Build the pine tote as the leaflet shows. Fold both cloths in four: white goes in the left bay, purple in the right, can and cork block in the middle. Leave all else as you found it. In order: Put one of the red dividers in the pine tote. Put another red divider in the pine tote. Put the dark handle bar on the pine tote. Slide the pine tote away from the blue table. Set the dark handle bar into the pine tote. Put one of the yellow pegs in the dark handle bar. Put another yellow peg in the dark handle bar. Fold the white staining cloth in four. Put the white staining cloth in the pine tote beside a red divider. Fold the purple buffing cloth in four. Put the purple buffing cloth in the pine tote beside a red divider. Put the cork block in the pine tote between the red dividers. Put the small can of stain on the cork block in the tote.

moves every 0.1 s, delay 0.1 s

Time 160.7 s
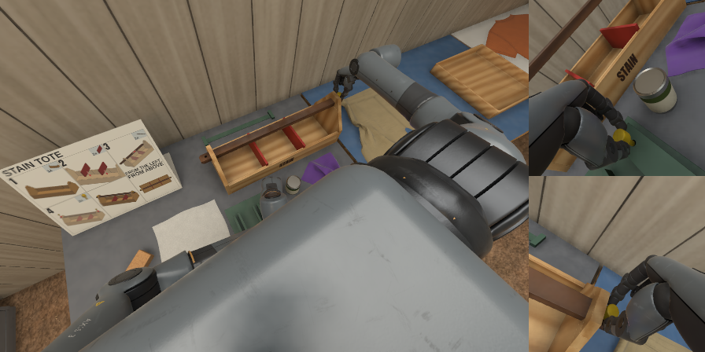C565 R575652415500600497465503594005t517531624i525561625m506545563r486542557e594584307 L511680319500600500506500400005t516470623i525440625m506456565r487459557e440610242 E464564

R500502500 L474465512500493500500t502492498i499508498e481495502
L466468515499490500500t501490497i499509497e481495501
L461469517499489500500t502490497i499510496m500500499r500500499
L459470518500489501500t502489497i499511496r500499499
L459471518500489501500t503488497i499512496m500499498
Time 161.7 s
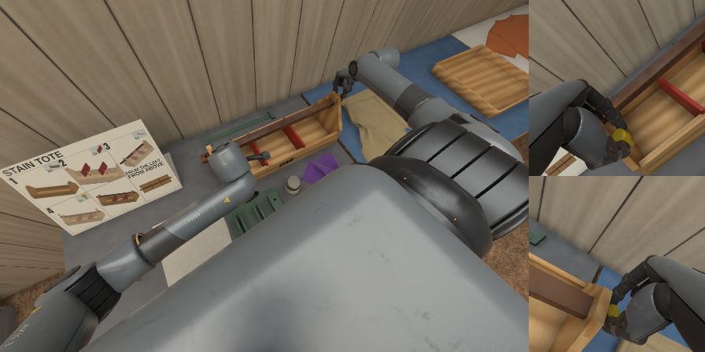C565 R575653415500600498465502594005t517531624i525560625m506545563r486542557e594584307 L472646336500600500542500409005t516469623i525440625m506455564r486457557e422603244 E464564

L459476519500488501500m500501502r500501502
L458488521500488500500m500501503e492490508
L463502519500490500500r500501502
L478515512
L492519504
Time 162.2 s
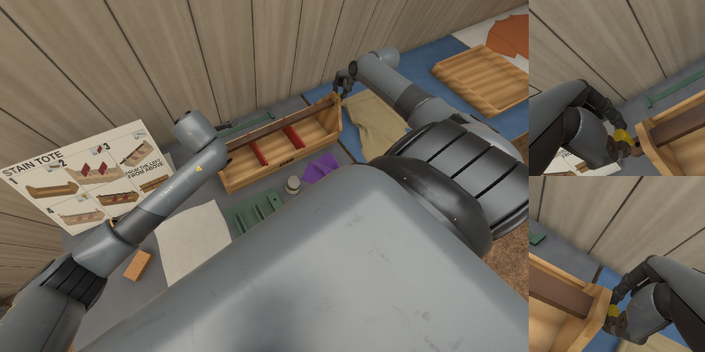C565 R575653415500600497465502594005t517531624i525560625m506545563r486542557e594584307 L451640345500600499559499419005t517469624i525439625m506456566r487458559e419599247 E464564

L500512500
L501503500
hold
hold
L502505499500499499500
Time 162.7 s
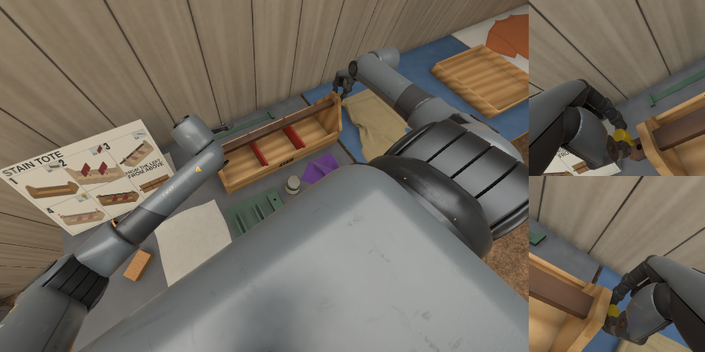C565 R575653415500600497465502594005t517531624i525560625m506545563r486542557e594584307 L450644346500600500559500419005t517469624i525439625m506456567r487459560e420600246 E464564

L504509499500499498500
L502508499
L500505500
L499504501
L499503501
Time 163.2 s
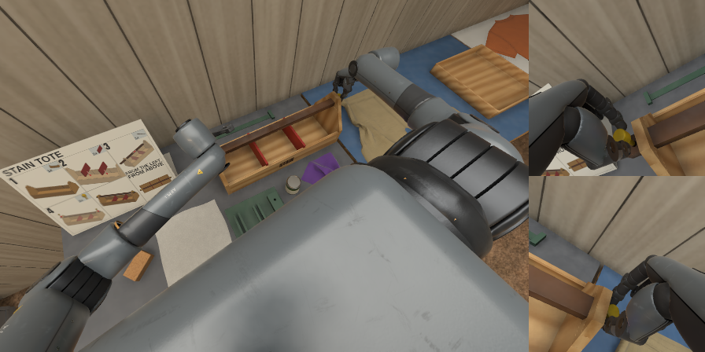C565 R575653415500600497465502594005t517531624i525560625m506545563r486542557e594584307 L451648346502600500560499420005t517469624i525439625m506456567r487459560e421601245 E464564

L498503501
L498503500
L500504500
L500505500
hold
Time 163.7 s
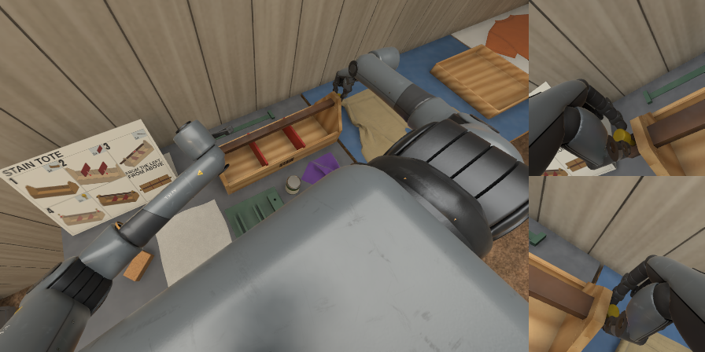C565 R575653415500600497465502594005t517531624i525560625m506545563r486542557e594584307 L450650346502600500560499420005t517469624i525439625m506456567r487459560e421601245 E464564

hold
hold
L501504501
L501509500
L501512500
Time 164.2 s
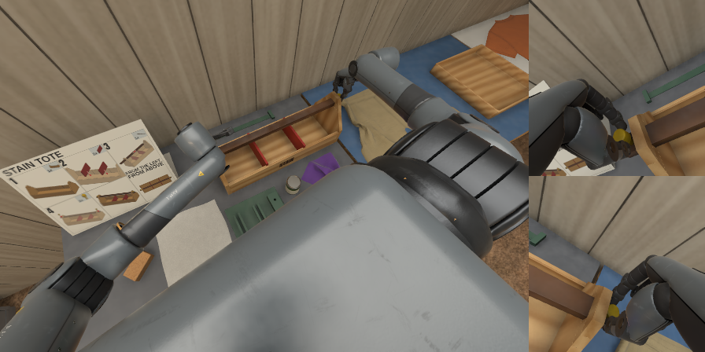C565 R575653415500600497465502594005t517531624i525560625m506545563r486542557e594584307 L450652346502600500559499420005t517469624i525439625m506456567r487459560e421601245 E464564

L500511500
L500507500
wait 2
Rt501506498i499495498 Lt501496499i500503499
Rt500499500i500499500 Lt500501500i500501500
Ri500501500 Li500499500
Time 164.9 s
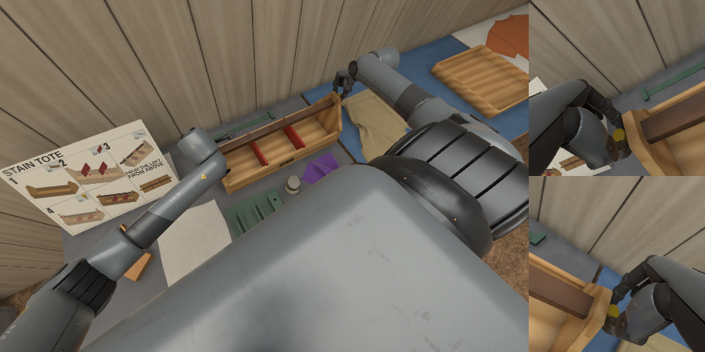C565 R575653415500600497465502594007t516530624i525561625m506545563r486542557e594584307 L451654346502600500559499420006t517470624i525439626m506456567r487459560e422602245 E464564

Rt500499500i500502500 Lt500502500i500498500
Rt500498500i500502500 Lt500502500i500498500
Rt500497500i500503500 Lt500503500i500497500
Rt501493500i501508500m500499504r500499504 Lt500507500i501491500m500500503r500501503
Rm500498507r500499505 Lm500500505r500501505
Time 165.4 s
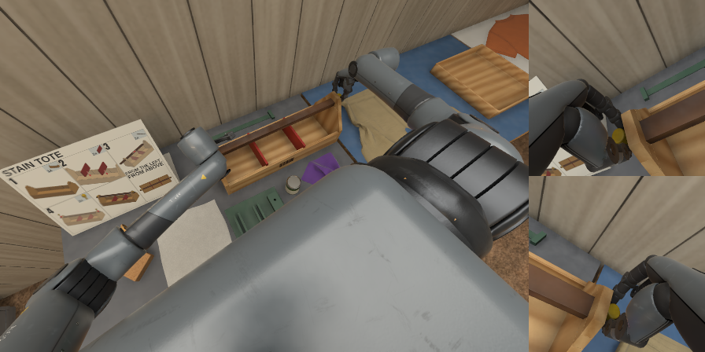C565 R575653414500600497465503594013t516525624i525566625m506545564r487542558e594584307 L450655345502600500560499420013t516475624i525434626m506456567r487459560e422602244 E464564

Rm500499508r500499505 Lm500500506r500501505
Rm500500506r500499505 Lm500500505r500500504
Rm500501504r500499505
Rm500500503
Rm500500502 Lm500500501
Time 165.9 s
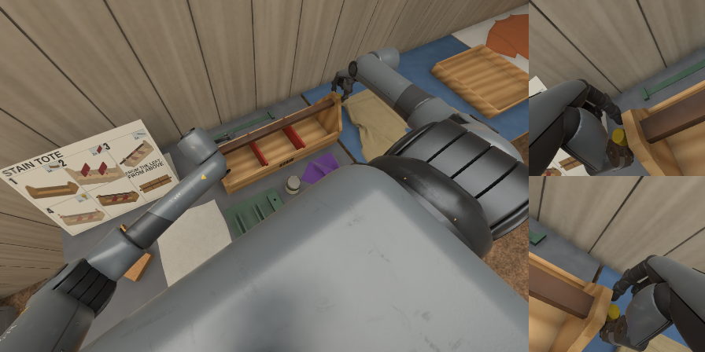C565 R575653415500600497465503594019t517521624i526571625m506544574r487540566e594584307 L450655345502600500560499420020t516479624i526428626m506456574r487460566e422602244 E464564

hold
R501493500 L499493499
R503480500 L497480497e491496500
R512469499e514482497 L494469490e485495494
R524464497 L489463478e480497484
R525470496 L489471476
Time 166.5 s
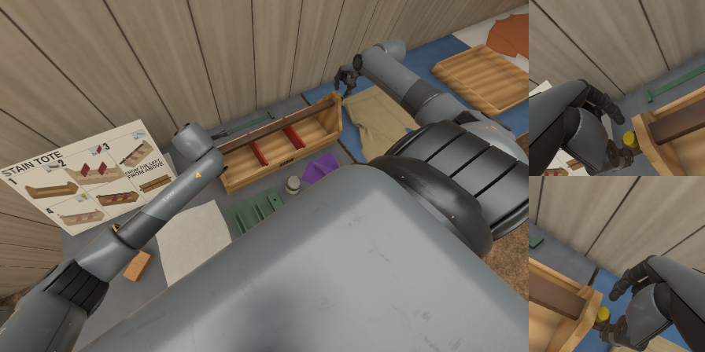C565 R578644414500600497465503594019t517521624i526571625m506544575r487540567e599578305 L448645342502600500560499420020t516479624i526428626m506456575r487460566e416600241 E464564

R513485497 L494486486
hold
hold
R500501502
hold
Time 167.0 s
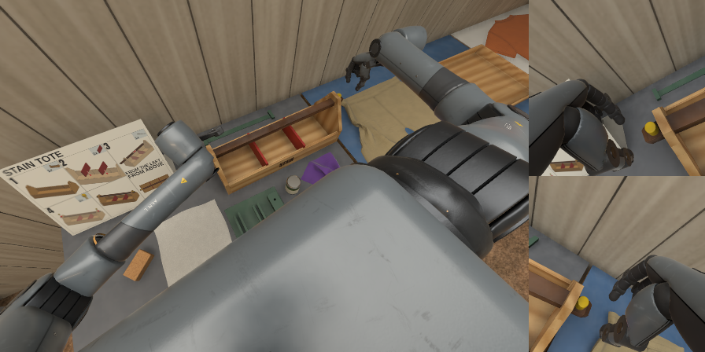C565 R584638414500600497465503594019t517521624i526571625m506544575r487540567e601576304 L446640338502600500560499420020t516479624i526428626m506456575r487460566e414601238 E464564

hold
R500498498
hold
R500500500
hold
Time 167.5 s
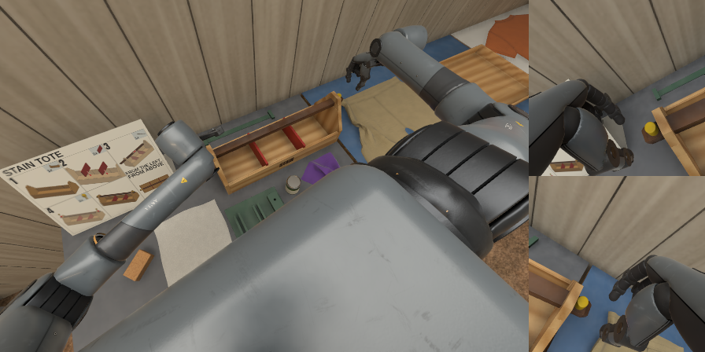C565 R584638414500600497465502594019t517521624i526571625m506544575r487540567e601575305 L446640338502600500560499420020t516479624i526428626m506456575r487460566e414601239 E464564

hold
hold
Lt500503500i500495500m500500504
Lt500514501i501484501m500495522
Lt500525500i503473500m500471543
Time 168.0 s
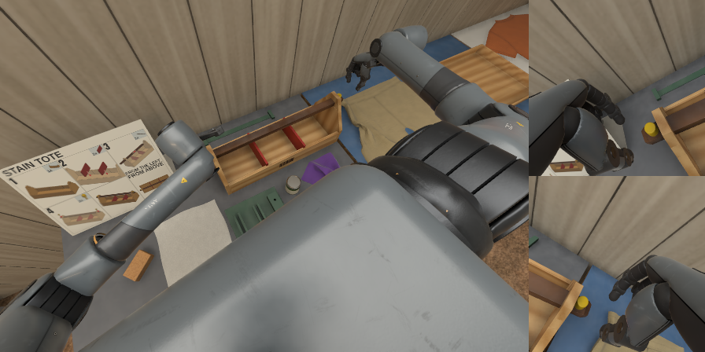C565 R584638414500600497465503594019t517521624i526571625m506544575r487540567e601575305 L446640338502600500560499420023t516481624i526425626m506456578r487460566e414601239 E464564

Lt501528498i503474498m500448542
Lt501521497i502484497m500449524
Li501492498m500464506
Lm500483500
hold
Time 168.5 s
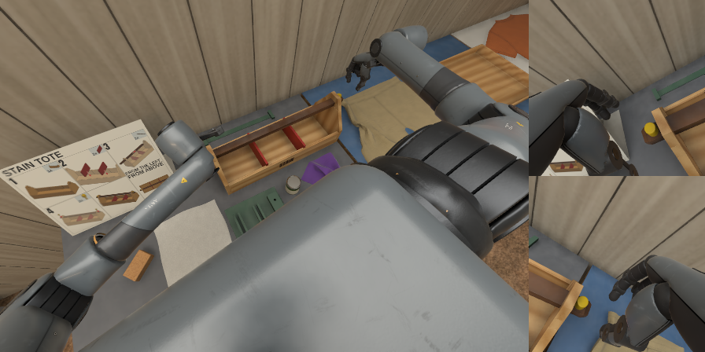C565 R584638413500600497465503594019t517521624i526571625m506544575r487540567e601575304 L446640338502600500560499420096t517512622i529395624m506397625r487460566e414601239 E464564

hold
Rt500497500i500505501m500500504
Rt499486501i502517502m500505522
Rt500475500i502526500m500528542
Rt500472498i502525498m500552542
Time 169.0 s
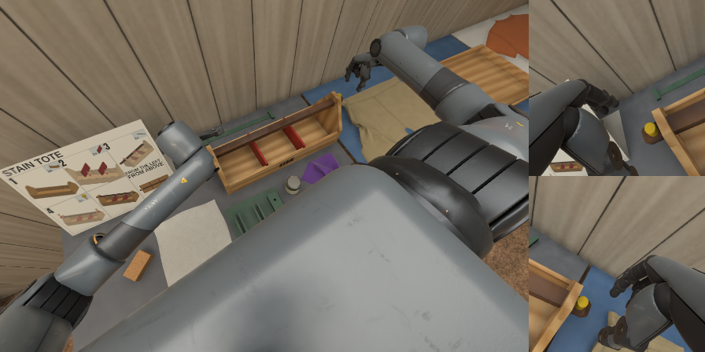C565 R584638413500600497465503594044t517508625i527588627m506550600r487540567e601575304 L446640338502600500560499420096t517513622i529395624m506393625r487460566e414601239 E464564

Rt500479497m500554525
Ri501510498m500533506
Rm500517500
Rm500507499
L500499500
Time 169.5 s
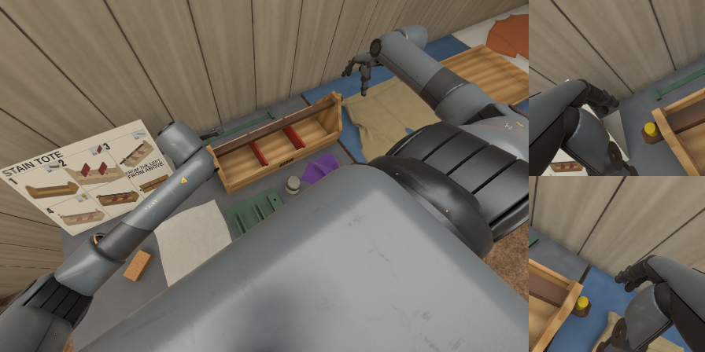C565 R584638413500600497465503594096t516487622i529605624m506606625r487540567e601575304 L446640338502600500560499420096t517513622i529395624m506393625r487460566e414601239 E464564

R500494500e500495500 L500494500e499495500
R500486500e500487500 L500487500e499487500
R500481499e500481500 L500481499e500481499
R500481499e500480500 L500481499e500480499
R500486499e500485500 L500486499e500485499
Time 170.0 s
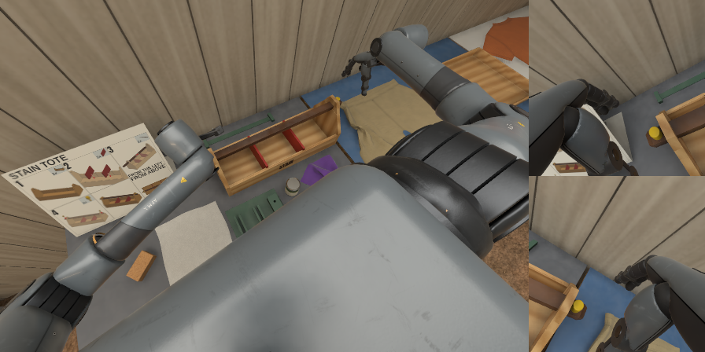C565 R584638413500600497465503594096t516487622i529605624m506607624r487540567e601575304 L446639338502600500560499420096t517513622i529395624m506393625r487460566e414600239 E464564

L500494500
hold
hold
hold
hold
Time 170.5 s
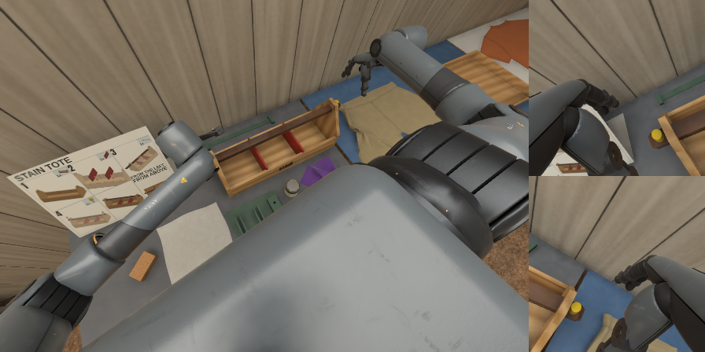C565 R584638413500600497465503594096t516487622i529605624m506607624r487540567e601575304 L446640338502600500560499420096t517513622i529395624m506393625r487460566e414600239 E464564

hold
hold
R500499500
hold
hold
hold
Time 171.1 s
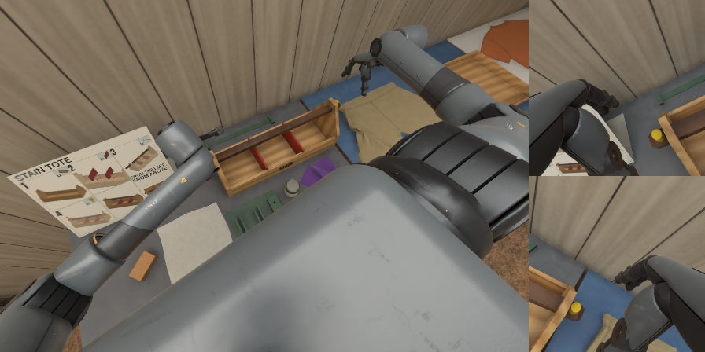C565 R584638413500600497465503594096t516487622i529605624m506607624r487540567e601575304 L446640338502600500560499420096t517513622i529395624m506393625r487460566e414600239 E464564

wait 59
R497501497t500503501i500499500m500499500 L498502497t500499500i500501500
R484507484t500512502i499494501m500493500 L492512483500502500500t500494502i499506501m500506500
R470513470t500517501i499489500m500488500 L485523468500503500500t500489502i499510501m500512500
R463514463500499500500i499491499m500487500 L481528460500503500500t500485501i499509499
R461513461501499500500t500510499m500487500 L480528458501503500500t500487500m500511499e484501456
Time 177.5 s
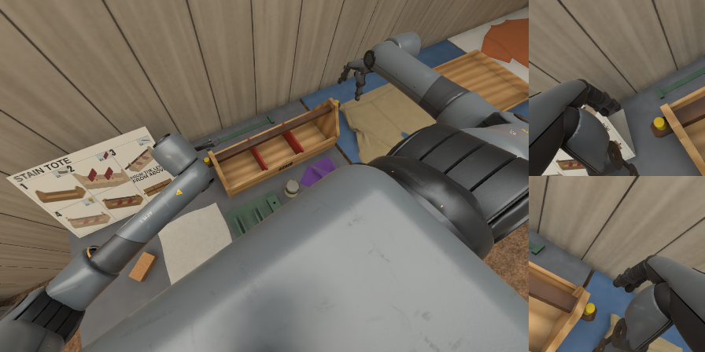C565 R575642405500600497465503594078t517501624i528594626m506598624r487540567e604578296 L442646328501600499557499418084t517504624i528406626m506402625r487460566e409603225 E464564

R462515462501499500500t500507500i499493499m500488500 L480528460500503500500t500491500i499506499m500511500e484497456
R463517464t500509500i499489500m500488500 L481529462500503500500t499490500i499510500m500512500e487495458
R463518465i499489500m500495500 L481529463500503500500t499494500i499511500m500512500
R463517465500499500500i500495500m500495500 L481529462500503500500i500504500m500505500
R462515464t500501500i500499500m500499500 L481528461500503500500t500497500i500504500m500504500
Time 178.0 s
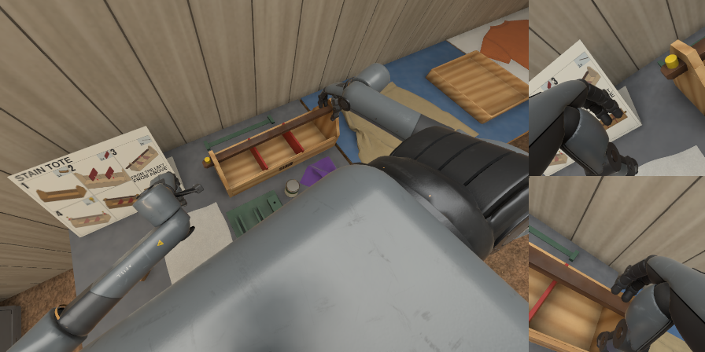C565 R554650385500600498464502593051t517513623i527580625m506582624r487540567e604586283 L431662308501600500552500415053t516489624i527420625m506419625r487460566e402600203 E464564

R462515462500499500500t500505500i500498500m500496500r500500499 L481528460500503500500i500502500
R462516462t500499500i500499500m500499500r500500501 L481529460500503500500t500497500e495487467
R462516464500499500500t500503500i500497500m500498500r500500499 L481529461500503500500i500501500m500502500e496486470
R463516465t500499500i500499500r500500501 L481529463500503500500t500494499i500504499m500503499r500500499e498488472
R463516464500499501500 L481529463500503501500t500499500i500501500m500501500r500500501e501490474
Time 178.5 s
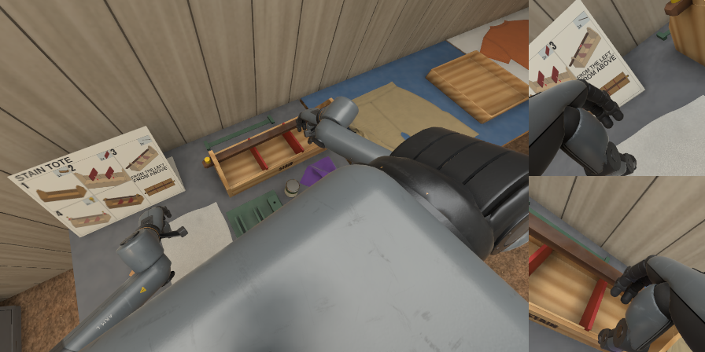C565 R534658365500600498462502593046t517516623i526578625m506578624r487540566e597597272 L420678286501600500547500412047t517486624i526422625m506422625r487460566e400594185 E464564

R462516463500499501500i500501500 L481529463500503501500i500499500m500499500r500500501e504492477
R462516463500498500500 L482531465500502500500e507495481
R462516463 L488535477e511506491
R462516464500499500500 L495535490500501500500e513515501
R463516465 L499522498
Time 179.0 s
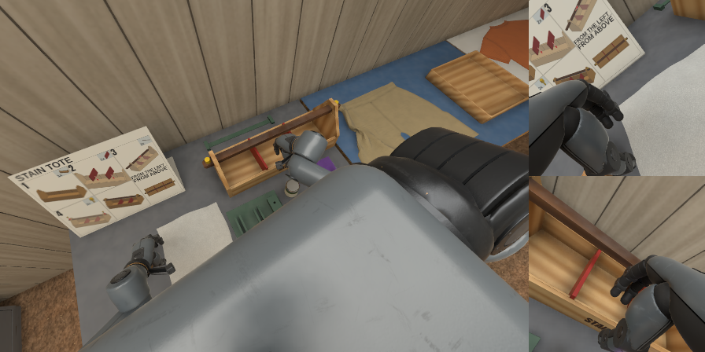C565 R513667346500600498461501592046t517515623i526578625m506578624r487540567e586606262 L412695270500600500544500410046t517485624i526422625m506422624r487460567e405595179 E464564

R463516465500499500500
R463516463501499500500
R462516462
R463516462500499501500
R463515463500498501500e481506490 L500500500
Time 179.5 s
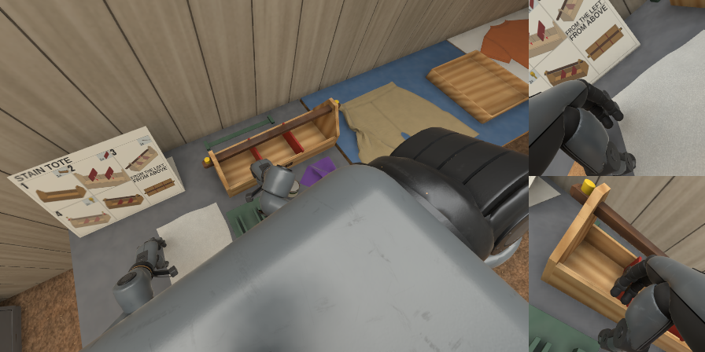C565 R493676326500600499460501591046t517515623i526578625m506578624r487540567e572611250 L412699270500600500543500410046t517485624i526422625m506422624r487460567e405595179 E464564

R464515464e486505500
R464516464500499500500e488507509
R464516463500499500500e487508514
R464515464501499500500e486509521
R464516464e483510526
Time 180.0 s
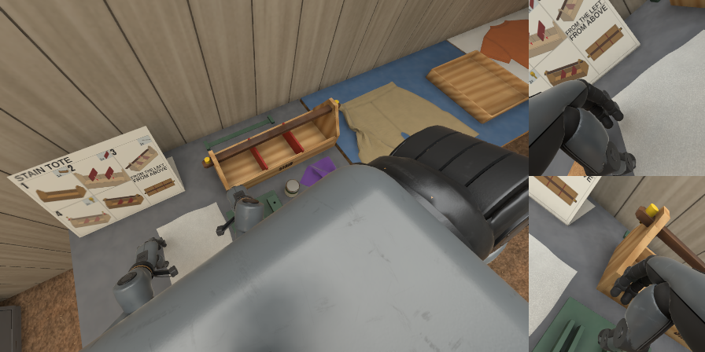C565 R472684305500600500458501591046t517515623i526578625m506578624r487540567e565615255 L412699270500600500543500410046t517485624i526422625m506422624r487460567e405595178 E464564

R466519467500499501500e479510529
R477527478500499501500e480507525
R490532490e484504515
R498522497e491502506
R500508499
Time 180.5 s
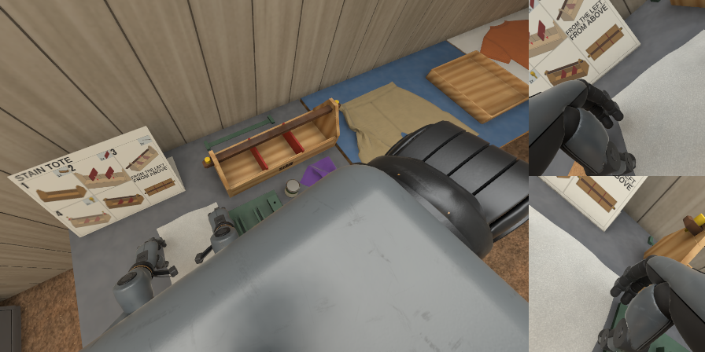C565 R460697293500600500457500590046t517515623i526578625m506578624r487540567e556619265 L412699270500600500543500410046t517485624i526422625m506422624r487460567e406596178 E464564

hold
hold
hold
hold
R500500501
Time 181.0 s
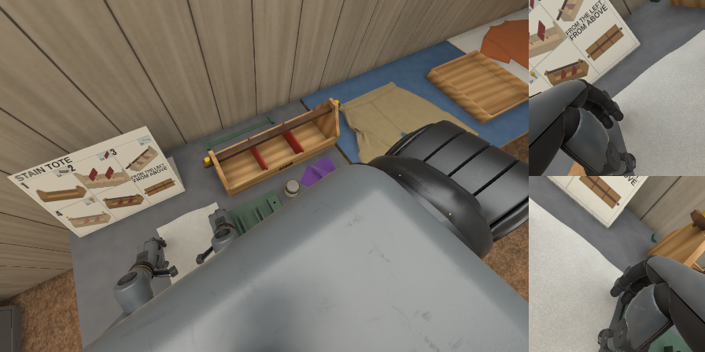C565 R460698293500600500456500590046t517515623i526578625m506578624r487540567e556619265 L412699270500600500543500410046t517485624i526422625m506422624r487460567e406596179 E464564

R500501501
hold
hold
hold
R499509497501502499500 L503510499500503501500
R499518494502503498500 L506520497500505503500
